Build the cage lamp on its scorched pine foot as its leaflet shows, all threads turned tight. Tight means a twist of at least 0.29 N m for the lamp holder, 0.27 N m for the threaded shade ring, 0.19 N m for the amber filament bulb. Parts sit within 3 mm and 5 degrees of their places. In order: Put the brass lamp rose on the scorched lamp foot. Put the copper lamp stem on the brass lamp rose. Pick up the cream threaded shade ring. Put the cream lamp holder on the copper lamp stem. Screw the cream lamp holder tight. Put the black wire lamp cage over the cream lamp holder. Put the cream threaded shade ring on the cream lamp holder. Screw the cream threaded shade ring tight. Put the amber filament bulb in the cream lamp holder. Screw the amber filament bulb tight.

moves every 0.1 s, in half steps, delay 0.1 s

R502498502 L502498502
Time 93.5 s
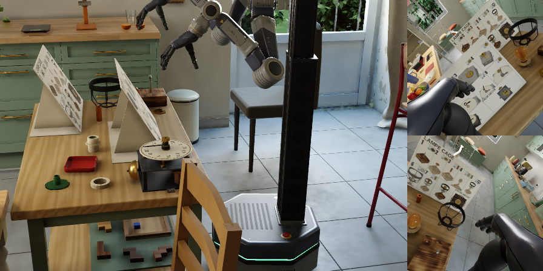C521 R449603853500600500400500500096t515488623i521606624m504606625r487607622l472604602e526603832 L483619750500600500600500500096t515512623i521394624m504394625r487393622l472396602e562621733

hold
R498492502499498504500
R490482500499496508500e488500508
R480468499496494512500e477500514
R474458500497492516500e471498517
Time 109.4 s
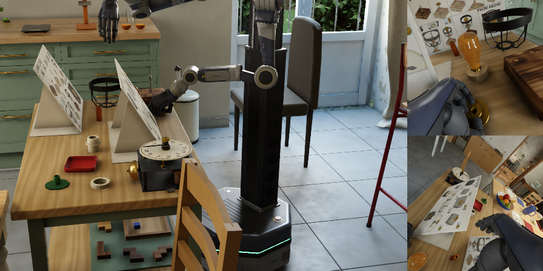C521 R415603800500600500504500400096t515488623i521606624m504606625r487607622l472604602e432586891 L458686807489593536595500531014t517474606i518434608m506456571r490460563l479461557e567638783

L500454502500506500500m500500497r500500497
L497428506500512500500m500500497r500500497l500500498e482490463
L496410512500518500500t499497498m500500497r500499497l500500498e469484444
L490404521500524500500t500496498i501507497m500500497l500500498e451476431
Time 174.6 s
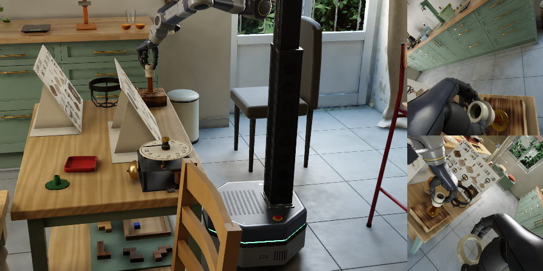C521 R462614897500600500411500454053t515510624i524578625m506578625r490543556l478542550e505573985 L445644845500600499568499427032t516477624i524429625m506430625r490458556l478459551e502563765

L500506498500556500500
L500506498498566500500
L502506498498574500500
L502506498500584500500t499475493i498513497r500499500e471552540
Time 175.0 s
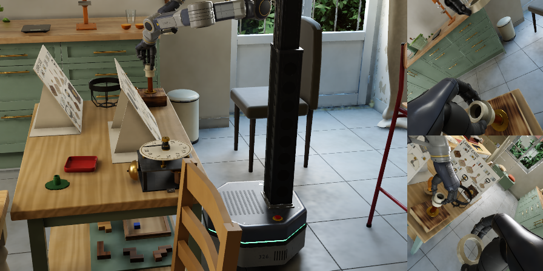C521 R462614897500600500411500454053t515510624i524578625m506578625r490543556l478542550e505572985 L445644845500600499529499404032t516476624i524429625m506430625r490458556l478459551e501580765

L502506498500594500500
L502506498498600500500e446514578
L502506498498602500500
L500506498500602500500e446496605
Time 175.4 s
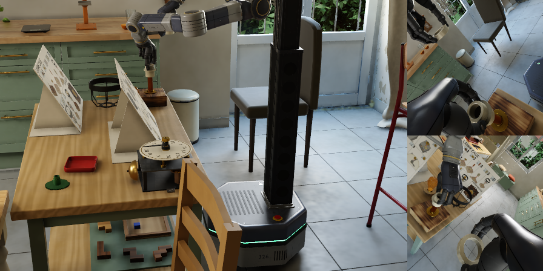C521 R462614897500600500411500454053t515510624i524578625m506578625r490543556l478542550e505573985 L445644845500600500459499409032t515476624i523429625m505429625r490457556l478459551e490584780

L502506498500602500500
L503506496498602502500
L503506496498600502500e474486607
L502506498498568500500
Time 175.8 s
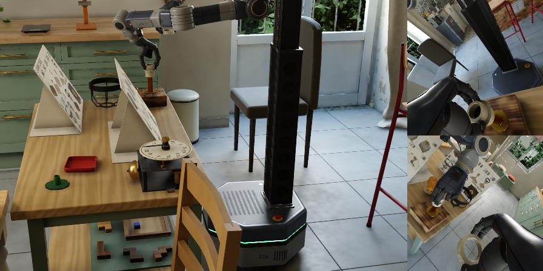C521 R462614897500600500411500454053t515510624i524578625m506578625r490543556l478542550e505572985 L445644845499600500404499471032t514476624i523429625m505429625r490457556l478459551e482581803

hold
hold
hold
L503504496500502502500t501479494i499510498m501510497
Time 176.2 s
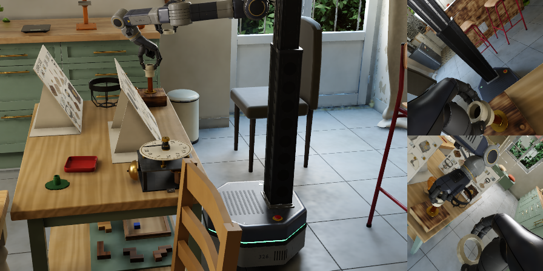C521 R462614897500600500411500454053t515510624i524578625m506578625r490543556l478542550e505572985 L445644845500600500402500482032t514476624i523429625m505429625r490457556l478459551e482581807

L503502496500500502500t500491498i500504499m500504499
L503500496500484500500t500501500i500499500m500499500
L503498496500466500500t500502500i500498500m499498500
L502498498502440500500t501503500i500497500m500498500e514506439
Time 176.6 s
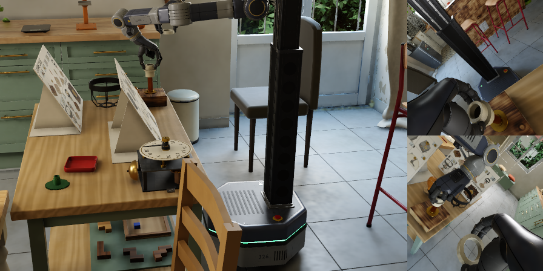C521 R462614897500600500411500454053t515510624i524578625m506578625r490543556l478542550e505572985 L445643845500600499403500474035t513478624i524428625m506427625r490457556l478459551e482581803

L502500498502414502500t501503500i500496500m500497500
L502498498500404502500t501506500i500495500m500495500r500502503l500500502e535512398
L504498499500402500500m500494500r500503504l500501503
L504498499502402500500t501503500i500499500m501496500r500502506l501502506e551504403
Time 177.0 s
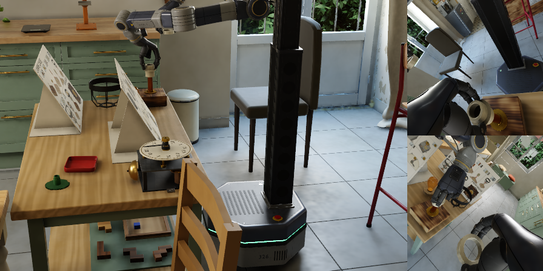C521 R462614897500600500411500454053t515510624i524578625m506578625r490543556l478542550e505572985 L445644845499600498446498416046t514483624i524422625m505422625r490459559l478459552e489583782

L502498498502402500500m501500500r500500504l500501503
L502498500502402500500r500500503e551490427
L502498500502404502500r500500502l500500502
L504498501502416502500r500500502e531444459
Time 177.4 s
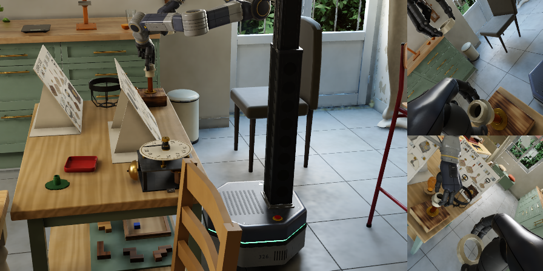C521 R462614897500600500411500454053t515510624i524578625m506578625r490543556l478542550e505572985 L445643845500600498508498400047t515484624i524423625m506422625r490460563l478460556e500580766

L504498501502428500500r500500502e515422480
L502498500500436500500r500500502l500500502
L502500500500442500500
L502498500500448500500
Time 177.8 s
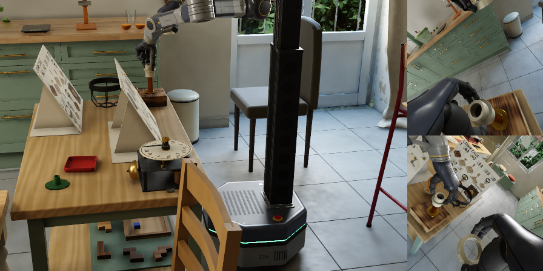C521 R462614897500600500411500454053t515510624i524578625m506578625r490543556l478542550e505572985 L445643845501600499558499419047t515484624i524423625m506422625r490460566l478460559e502562765

L504498501500452500500l501501501e489446527
L506500501500450500500e492496509
Rt501524497i499489499m500489498 L504500499500438500500e489532502
L500498500502428502500
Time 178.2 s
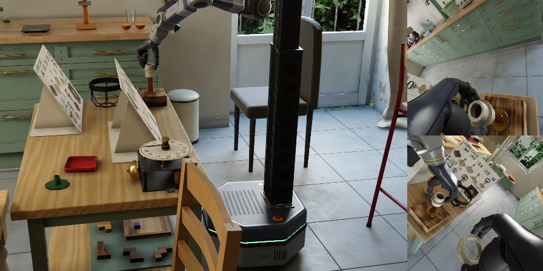C521 R462614897500600500411500454053t515510624i524578625m506578625r490543556l478542550e505572985 L446644845502600499585498447047t515484624i524423625m506422625r490460566l479461560e500559768

L498498500500420502500e468526533
L500498500500410500500
L500498502500404500500e452522569
L500498500498402500500
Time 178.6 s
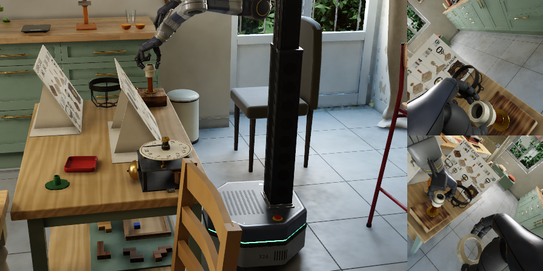C521 R462614897500600500411500454053t515511624i524578625m506579625r490543556l478542550e505572985 L445643845501600501600499508047t515484624i524423625m506422625r490460566l479461560e492564778

L502500498498402500500e458520584
L504500499498402500500
L504498499498420500500
L506500499498458498500
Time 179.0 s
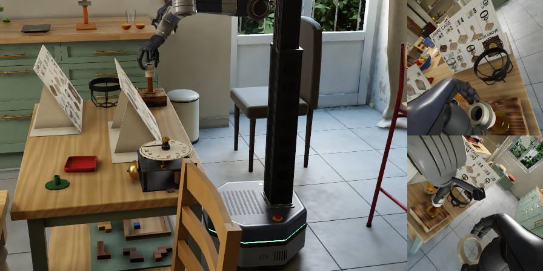C521 R462614897500600500411500454053t515511624i524578625m506579625r490543556l478542550e505572985 L445643845500600501565500576047t515484624i524423625m506422625r490460566l479461560e484570794

hold
hold
hold
L502502498t500493500i500507500m500507500
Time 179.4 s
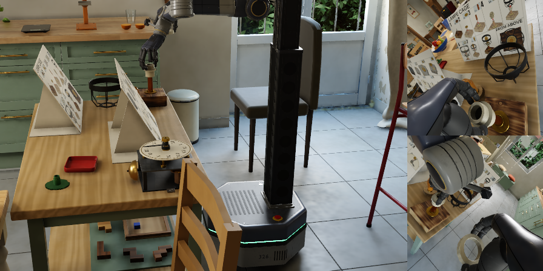C521 R462614897500600500411500454053t515511624i524578625m506579625r490543556l478542550e505572985 L445643845501600500561500580047t515484624i524423625m506422625r490460566l479461560e484571795

Lt500488500i500511500m500511500
Lt500498500i500501500m500501500
L502500498t501491498i499502499m500501499r500500498l500499498
L502502498502506500500t502481495i499506498m499505497r500500497l500500497
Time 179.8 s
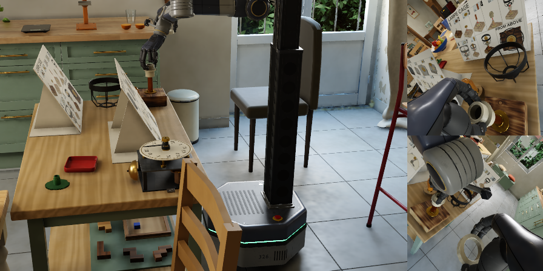C521 R462614897500600500411500454053t515511624i524578625m506579625r490543556l478542550e505573985 L445643845501600500561499579037t515480624i524428625m507428625r490460566l479461560e484571795

L501504496500518500500t502474493i499511498m499510497l501500497e504488487
L501504496500550500500t502476494i499511498r500500497l501500497
L501504496500582500500t502474493i499513498m500510498r500500497e525478435
L501504496502598500500l500500498
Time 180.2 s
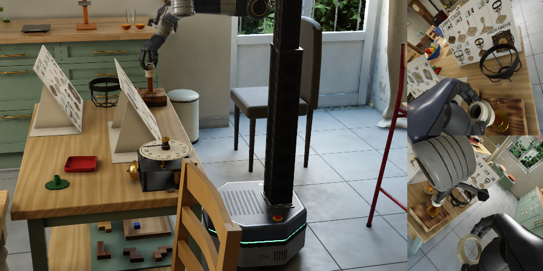C521 R462614897500600500411500454053t515511624i524578625m506579625r490543556l478542550e505572985 L445644845501600500585500553032t515477624i523430625m506430624r490460562l479461555e487567787

L501506496500602500500i499512497m500510497r500500497l500500498e544476416
L501506496500602498500l500499498
L503506496500598498500e545480438
L503506496500582500500m500509497r499499498l500499498
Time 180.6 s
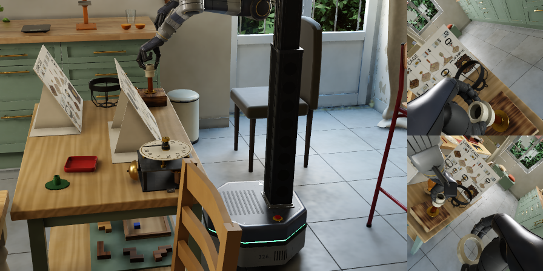C521 R462614897500600500411500454053t515511624i524578625m506579625r490543556l478542550e505572985 L445644845501600500599499488032t515477624i524430625m506430624r491460559l479460553e496562771

L503506496500566500500e521466483
L503506496500558498500
L503506496500554500500t501474492r500499499l500499499
L503506496500550500500
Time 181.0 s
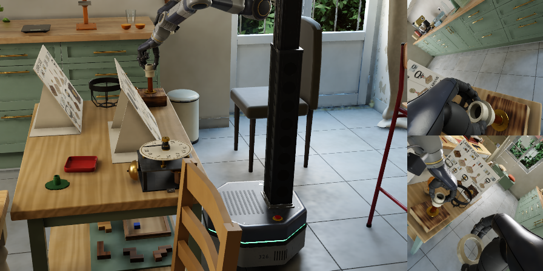C521 R462614897500600500411500454053t515511624i524578625m506579625r490543556l478542550e505573985 L445644845501600499581499442032t516477624i524430625m506430624r490459557l479459552e500556768

L500506498500548500500e509560473
L500506498500548500500r500499499
L501504496500552500500
L500504498500562500500
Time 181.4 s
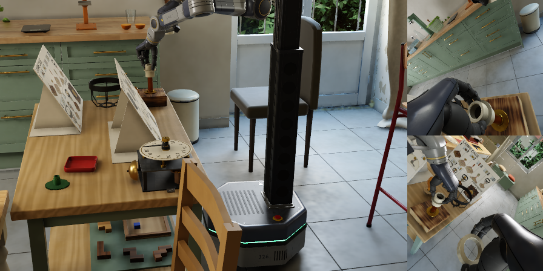C521 R462614896500600500411500454053t515511624i524578625m506579625r490543556l478542550e505572985 L445644845500600499551499414032t516476624i524429625m506430624r490458556l478459551e502570763

L502506498500572500500
L502506498500582500500e474556534
L502506498498592500500
L502506498498598500500e447520574
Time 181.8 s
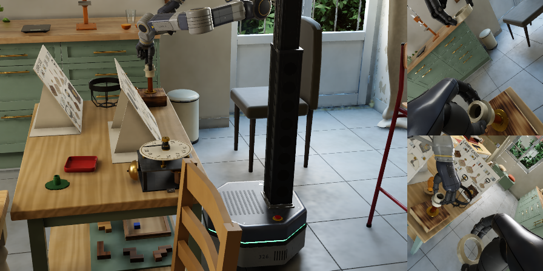C521 R462614897500600500411500454053t515511624i524578625m506579625r490543556l478542550e505572985 L445644845500600500501500400032t516476624i524429625m506429625r490458556l478459551e497583770

L502506498498602500500t500476493i498514497r500499499
L502506498498602500500
L503506496500602500500e449492611
L503506496500602500500
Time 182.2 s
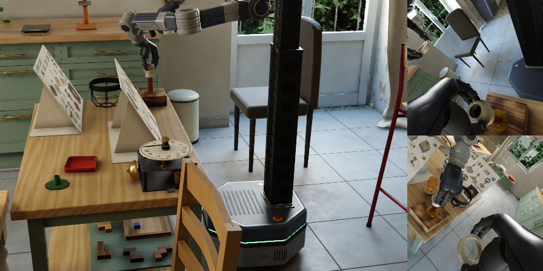C521 R462614897500600500411500454053t515511624i524578625m506579625r490543556l478542550e505572985 L445644845500600501425500434032t515476624i523429625m506429625r490457556l478459551e486583790

L502506498498602502500
L502506498498578502500
L503506496498538500500
hold
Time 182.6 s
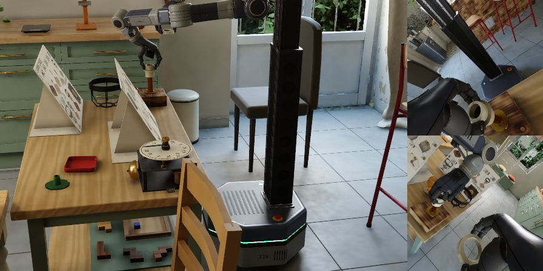C521 R462614897500600500411500454053t515511624i524578625m506579625r490543556l478542550e505572985 L445644845500600500402500482032t514476624i523429625m506429625r490457556l478459551e482581807

hold
L503504496500500502500
Rt503524497i499488498
hold
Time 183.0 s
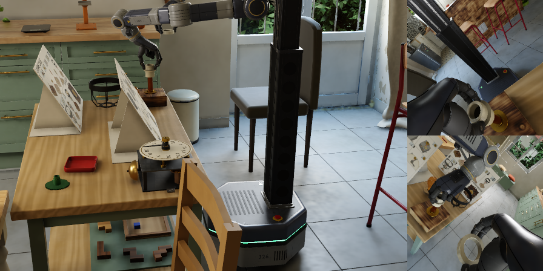C521 R462614897500600500411500454053t515511624i524578625m506579625r490543556l478542550e505572985 L445644845500600500402500483032t514476624i523429625m506429625r490457556l478459551e482581807

Lt501487497i499506499m500506498
L502502498t499500500i500501500m500501500
L502500498500492502500t500501500i500498500m500499500
L502498498500478502500t500502500i500497500m500497500e501496482
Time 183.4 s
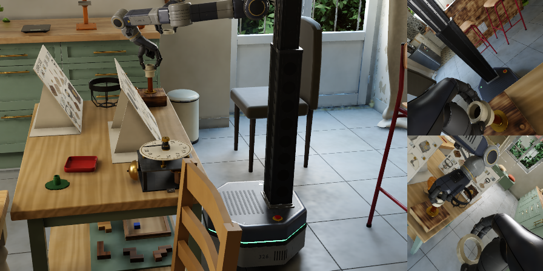C521 R462614897500600500411500454053t516510624i524578625m506578625r490543556l478542550e505572985 L445644845500600500402500482034t513478624i523429625m506428625r490457556l478459551e482581806

L503498496500452500500t500503500i500496500m500496500
L502500498500424500500t501506500i500495500m500495500r500501502l500501501
Rt501524496 L504498499502408500500i500496500r500504503l501503503e531510400
L505498497502404502500t501503500i500498500r500502506l500502505
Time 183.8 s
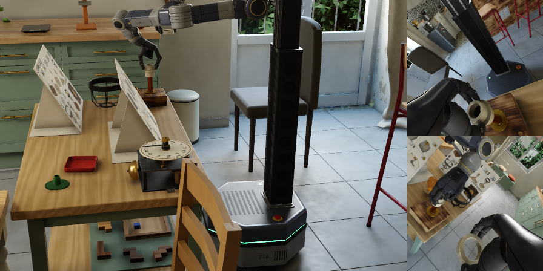C521 R462614897500600500411500454053t516510624i524578625m506578625r490543556l478542550e505572985 L445644845499600499425499434045t514483624i523423625m506423625r490459557l478460552e486582791

L505498497502402500500t501501500r500501504e545508402
L502498500502402500500r500500503l500500502
L502498500502402500500r500500502l501500502e549492423
L502498500502402502500r500500502
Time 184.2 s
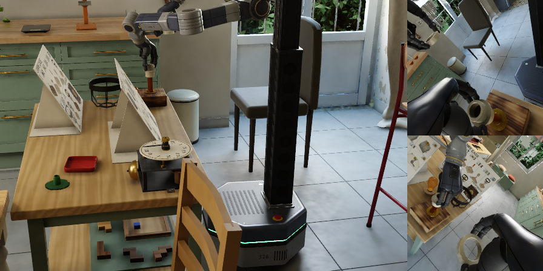C521 R462614897500600500411500454053t516510624i524578625m506578625r490543556l478542550e505572985 L445644845500600499490499401047t515484624i523422625m506422625r490460562l478461556e497582771

L502498500500410502500r500500502e536460451
Re500502498 L504498501502424500500r500500502l500500502e518434475
L504498501502432500500r500500502
L502498498500438500500r500500502l500500502
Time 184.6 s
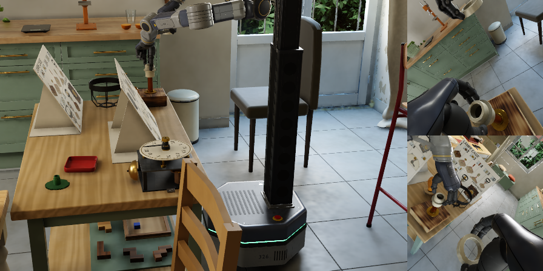C521 R462614897500600500411500454053t516510624i524578625m506578625r490543556l478542550e505572985 L445644845500600499549499413047t515484624i523422625m506422625r490460565l479461559e502569764

L502498500500448500500
L504500501500452500500
Rt500524497 L504500501500454500500e487458528
L504500501500450500500e491512505
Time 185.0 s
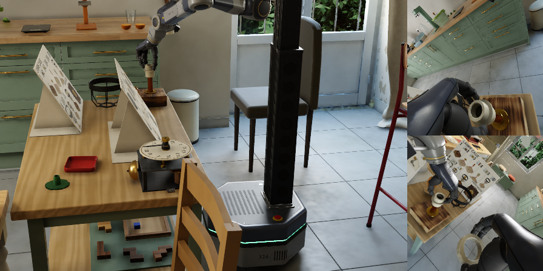C521 R462614897500600500411500454053t516510624i524578625m506578625r490543556l478542550e505572985 L445644845501600499575499434047t515484624i523422625m506422625r490460566l479461560e500554770

L502500500500436500500
L498498498502426502500
L498496500500418502500
L502498500500408500500e456528558
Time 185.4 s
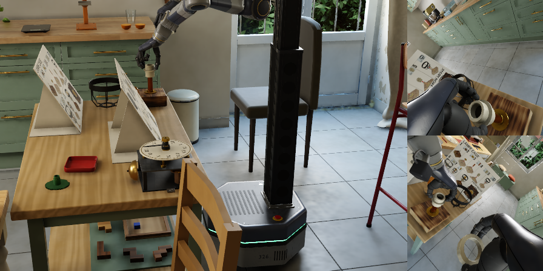C521 R462614896500600500411500454053t514510624i524578625m506578625r490543556l478542550e505572985 L445644845501600500598499478047t515484624i523422625m506422625r490460566l479461560e496561773

L502498500500402500500
L500498500498402500500e454522582
L502500500498402500500
L504500501498402500500e466528582
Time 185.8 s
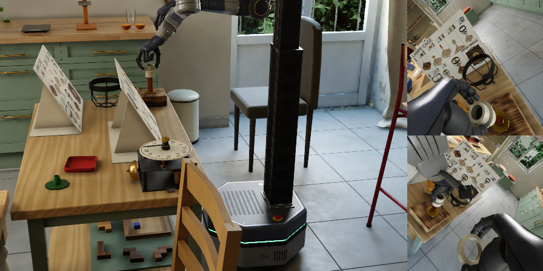C521 R462614897500600500411500454053t514510624i524578625m506578625r490543556l478542550e505572985 L444643845500600501582499557047t515484624i523422625m506422625r490460566l479461560e486566788

Rt503524496 L506500499498430498500
L506500499498472498500
L505500497500494500500
hold
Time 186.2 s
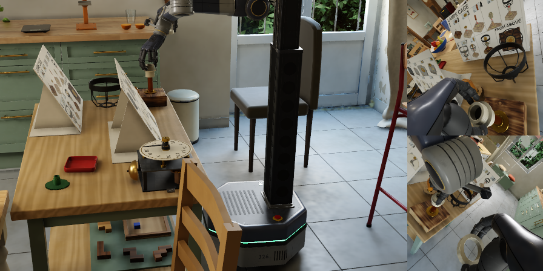C521 R462614897500600500411500454053t515510624i524578625m506578625r490543556l478542550e505572985 L445643845500600500561500579047t515484624i523422625m506422625r490460566l479461560e484569795

Lt500499500i500501500m500501500
Lt500490500i500510500m500509500
L500502500t500489500i500511500m500511500
Lt500498500i500501500m501500500
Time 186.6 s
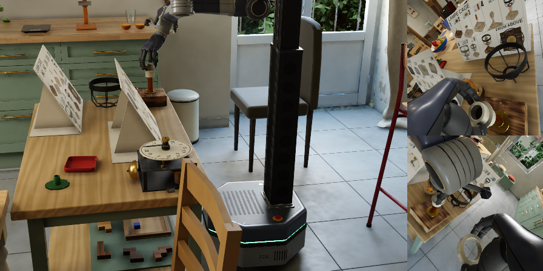C521 R462614897500600500411500454053t515510624i524578625m506578625r490543556l478542550e505572985 L445644845500600500561499579037t514480624i524428625m506427625r490460566l479461560e484569796

Lt502493498i500499499m500499499r500500499l500500499
L503502496500504500500t503482496i499505499m500504498r500500497l501500497
L503504496500510500500t503475493i499510498m499510497
L501504496500538500500r500500497l501499497e509488473
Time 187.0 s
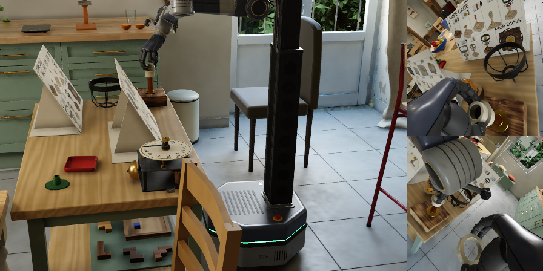C521 R462614897500600500411500454053t515510624i524578625m506578625r490543556l478542550e505572985 L445644845500600500563499578033t515477624i523428625m506429624r490460564l479461558e484569795

L499504496500576500500t502474492i499513497m500511497r500500497l501500497
L499506496500596500500l500500498e533472422
L501506496500600500500m500510497r500500497l500500498
L501504496500602498500l500500498e545482424
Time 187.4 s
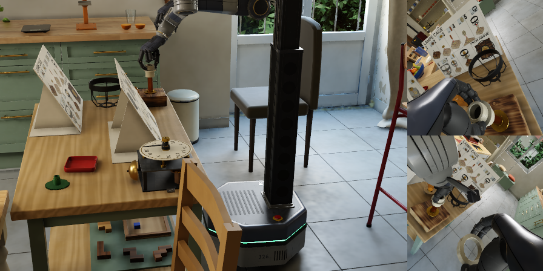C521 R462614897500600500411500454053t515510624i524578625m506578625r490543556l478542550e505572985 L445644845500600500595500532032t515477624i524430625m506430624r491460561l479461555e490564781

L501506496500602498500t502473492r500499497l500499498e548474429
L503506496500588500500
L503506496500568500500e524472478
L503506496500556500500r499499499l500499499e513464496
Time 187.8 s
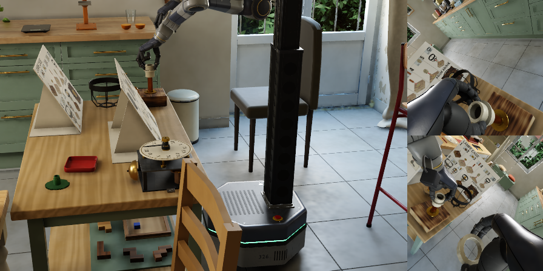C521 R462614897500600500411500454053t515510624i524578625m506578625r490543556l478542550e505572985 L445644845501600499591499459032t515477624i524430625m506430624r491459558l479460552e498557770

L503506496500552500500
L503506496500550500500
L501506496500548500500t501474492r500499499l500499499e508544475
L501506496500548500500e512586462
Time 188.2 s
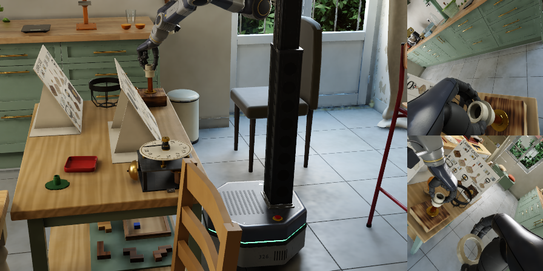C521 R462614897500600500411500454053t515510624i524578625m506578625r490543556l478542550e505572985 L445644845500600499573499431032t515477624i524430625m506430624r490458557l478459552e500557768

L501506496500548500500
L501504496500554500500
L500504498500566500500
L500506498500576500500e485566520
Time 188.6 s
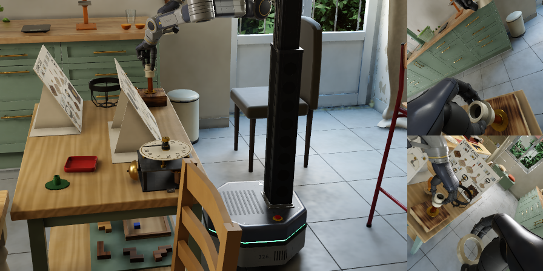C521 R462614897500600500411500454053t515510624i524578625m506578625r490543556l478542550e505572985 L445644845500600499541499409032t516476624i524429625m506430624r490458556l478458551e502576764

L500506498500586500500
L500506498498596500500
L502506498498600500500t499475492r500499499e446514580
L502506498500602500500
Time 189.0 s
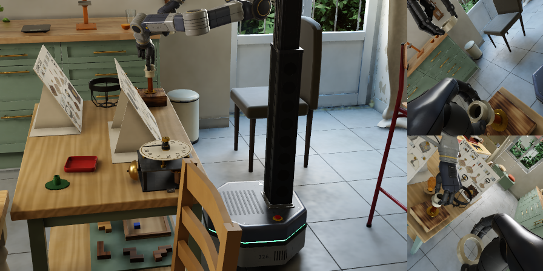C521 R462614897500600500411500454053t515510624i524578625m506578625r490543556l478542550e505572985 L445644845500600499475499403032t516476624i524429625m506429624r490458556l478458551e493583776

L502506498500602500500
L502506498500602502500e453490612
L502506498498602502500
L502506498498596502500
